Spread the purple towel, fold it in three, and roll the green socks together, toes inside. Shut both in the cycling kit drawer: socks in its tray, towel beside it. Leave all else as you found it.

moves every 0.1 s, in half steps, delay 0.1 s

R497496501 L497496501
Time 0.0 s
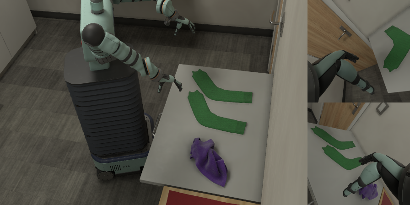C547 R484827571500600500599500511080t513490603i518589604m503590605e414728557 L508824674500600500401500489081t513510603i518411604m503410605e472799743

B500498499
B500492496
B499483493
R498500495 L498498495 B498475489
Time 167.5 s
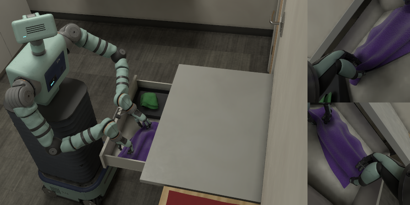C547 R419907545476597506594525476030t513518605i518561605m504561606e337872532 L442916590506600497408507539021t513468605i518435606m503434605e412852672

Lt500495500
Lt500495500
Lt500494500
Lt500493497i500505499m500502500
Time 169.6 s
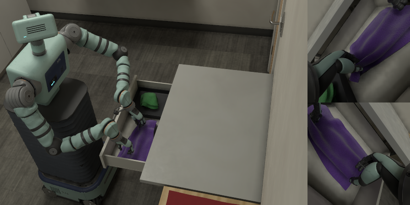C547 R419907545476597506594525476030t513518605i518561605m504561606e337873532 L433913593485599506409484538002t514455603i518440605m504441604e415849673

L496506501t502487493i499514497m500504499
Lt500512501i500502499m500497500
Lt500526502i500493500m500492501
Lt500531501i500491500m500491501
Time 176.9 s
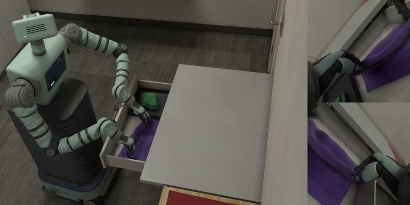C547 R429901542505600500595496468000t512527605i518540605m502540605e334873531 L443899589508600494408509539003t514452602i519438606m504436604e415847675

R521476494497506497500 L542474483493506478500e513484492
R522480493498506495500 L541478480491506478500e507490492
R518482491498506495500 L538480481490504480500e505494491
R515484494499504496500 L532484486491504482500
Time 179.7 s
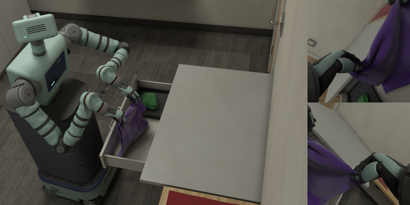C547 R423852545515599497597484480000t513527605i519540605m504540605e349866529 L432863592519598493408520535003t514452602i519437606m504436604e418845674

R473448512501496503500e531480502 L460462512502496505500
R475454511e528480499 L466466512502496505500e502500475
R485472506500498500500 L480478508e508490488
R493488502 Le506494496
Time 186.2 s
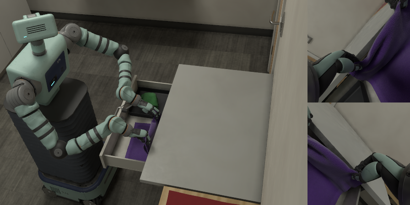C547 R451884538527596495595472484000t513528605i519540605m504540606e348861519 L458893587530595490410532531002t514451602i519437606m504436604e416846673

hold
hold
hold
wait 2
R496514501499500502500 L494508498500498500500
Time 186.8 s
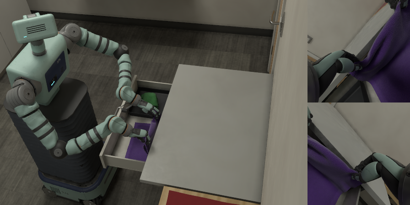C547 R451884538527596495595472484000t513528605i519540605m504540606e348862518 L458893587530595490410532531002t514451602i519437606m504436604e416846673

R491534501501500504500 L491520497501494504500
R480542502501500509500 L480524502503494510500
R467540504502500513500e487506495 L469524504506496515500e496506492
R460536505503500516500 L462522506506498519500
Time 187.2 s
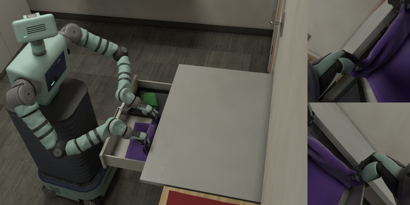C547 R449890538523597496596476484000t513527605i519540605m504540606e346863519 L455897587527596492408528528002t514451602i519437606m504436604e415849671

R458534507504500518500 L457522509506500521500
R457532509504500518500 L459522509506500519500
R459532507502500518500 L462520506506500519500
R464532507502500518500 L466522505506500519500
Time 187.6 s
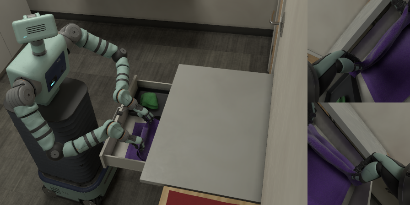C547 R439899540511599499598489483000t513527605i518540605m504540605e342865519 L446903589513599496405513528003t514452602i519438606m504436604e413851671

R466532505503500516500 L468522506505500516500
R468532506503500516500 L470520507505500516500
R470532507503500516500 L473520505505500516500e502500494
R470532507503500516500 L473520505505500516500
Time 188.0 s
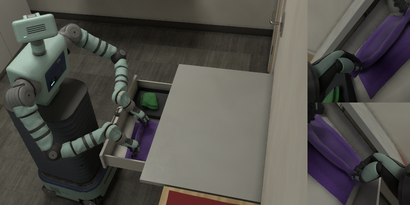C547 R431908541497600501598503483000t513527605i518540605m504540605e339867520 L438909590498600501404498528003t514452602i519438606m504436604e412853670

R473528505501500515500 L475518504504500514500
R484514503 L486510504503500510500
R493502502501500503500
L498496499
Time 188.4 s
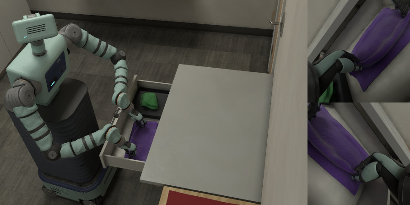C547 R426913542488599502598512483000t513527605i518540605m504540605e338868521 L434913591489599504405489528003t514452602i519438606m504436604e411854670

L498496499
R500496500
hold
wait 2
R493496502499500502500 L495498502501500504500
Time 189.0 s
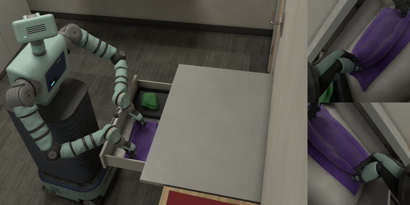C547 R426913542488599502598512483000t513527605i518540605m504540605e338868521 L434912591489599504405488528003t514452602i519438606m504436604e411854670

R490494503500500506500t504535483i496479488 L490498503500500506500t503476485m500507499
Rt502525490i498489494m500497497 Lt501490494i498516496m500504500
R497496501t500503498i500509500m500513500 Lt499515502i499503499m500498500
Rt500488500i500524502m500525502 L497498501502500501500t499536503i499493500m500494501
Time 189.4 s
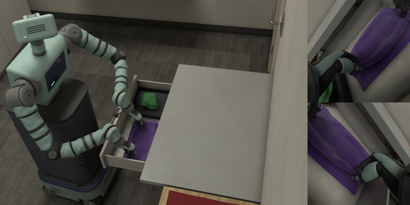C547 R425913543485599502597515483000t513527605i518540605m503540605e338868521 L433912591486599504405486528003t514453602i519438606m504436605e411854670

Rt500485499i501523500m500521500 Lt500534502i500491500
Rt500485500i500518499m500514499 Lt500528499i500491500
Rt500494500i500507499m500505499 Lt500512499i500496500
Ri500502500 Lt500504499i500499500
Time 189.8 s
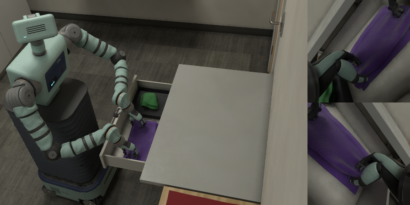C547 R425913543485599502597515483035t512515604i518563605m503563605e338868521 L433913591486599505405485528043t513487605i518431605m504431605e411854670

Ri500499500
Ri500499500
R497496501 L497494501
R491484501501500504500 L490484503501500504500
R486472504502500507500 L485472506502500507500
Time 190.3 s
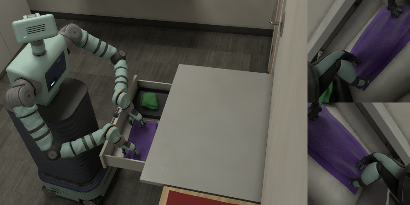C547 R425913543485599502597515483038t512514605i518565605m503565605e338868521 L433912591486599505405485528048t513491604i518430605m504431605e411854670

R486458504 L484458505
R486448504 L486450504
R489450502499500497500 L489450502499500497500
R493456502499500496500e501494490 L493454502499500496500
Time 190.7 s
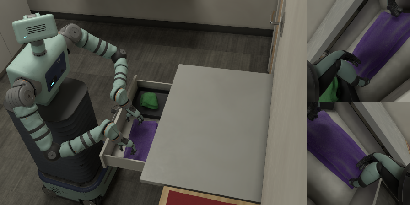C547 R422904543482598503597518483038t512514605i518565605m503565605e338868520 L430904592483598505406482528048t513491604i518430605m504431605e412852671

R497472503 L497472501
hold
hold
hold
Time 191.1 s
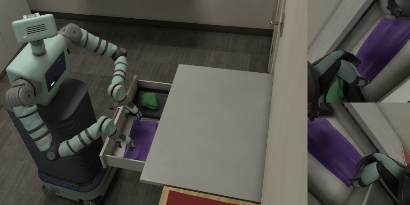C547 R421899543484599503597516483038t512514605i518565605m503565605e338867519 L429899592485599505405484528048t513491604i518430605m504431605e413851672

R495480502499500496500 L497482503499500497500
R492462504499498491500t500503500i500498500m500497500 L498464506496500492500
R488446504498498489500t500509500i500492500m500492500 L497446508496502488500e512482508
R485436507497498484500t500512500i500489500m500488500 L499436510496500486500
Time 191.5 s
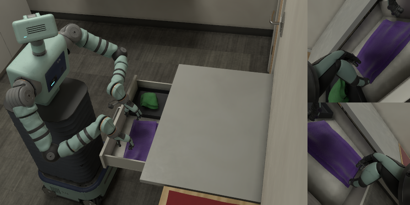C547 R421895544488599503598513484037t512514605i518564605m503564605e337867519 L429895593487599504405487528048t513491604i518430605m504431605e414850673

R477438511496498480500t500511500i500489500m500489500 L502432518496500486500
R467450516496498475500t501508498i500496499m500498499 L505432527496500486500
R454470524495498471500t500501500i500499500m500499500 L507440541496498486500
R443490529494498468500t500502499i500499500m500499500 L510448550498498487500
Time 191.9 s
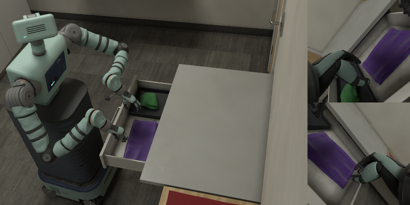C547 R417883546503600500599497485013t513527604i518553605m503553605e331868517 L430881596498600500404498529048t513491604i518430605m504431605e416846677

R437502531495498466500t501513496i499491498m500494499 L515452556498498489500
R434508532497496465500t500501500i500499500m500498500 L516458558498498489500e501466559
R434512532497496465500t500503500i500498500m500499500 L516460558498498489500e496462560
R436514533495498465500t501510496i500493497m500496498 L516458558498496489500e492462561
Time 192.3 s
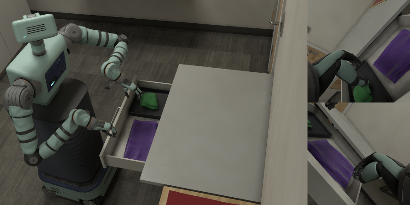C547 R404882553529596496595471487002t513534602i517548604m503550604e311871517 L434871608508600498404508527048t513491604i518430605m504431605e416840689

R437512531495498465500t500499500i500499500m500499500 L516458558498496489500
R439512530496496467500t499493502i500503501m500501501e413484508 L514462553498498489500
R451510526496496473500e434484509 L510468544499498491500
R464508519498498480500i500503501e454488512 L508476532500498494500
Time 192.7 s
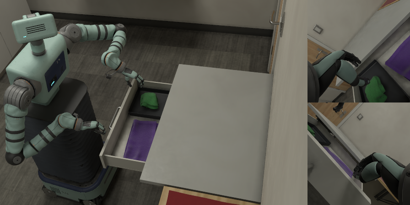C547 R391884559553585494584447490003t513533603i518548604m503549604e290868519 L438862621517599495405517525048t513491604i518430605m504431605e414831703

R480504510e475492506 L505486516
R493500502499500497500e493498502
L500498500
hold
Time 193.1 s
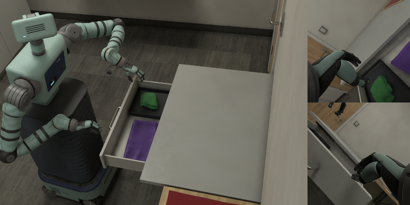C547 R387885562560580494579439492010t512528604i518551605m503550605e283866520 L439859625519598495405520524048t513491604i518430605m504431605e412827708

R498502499
R500524500
R503550499
R505572498
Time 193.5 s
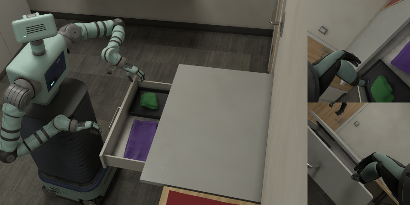C547 R387888562560580493579440492010t512528604i518551605m503550605e283866521 L439859625519598496405520524048t513491604i518430605m504431605e412827708

R508582496e511510510
R516564495
R528536493
R535518491
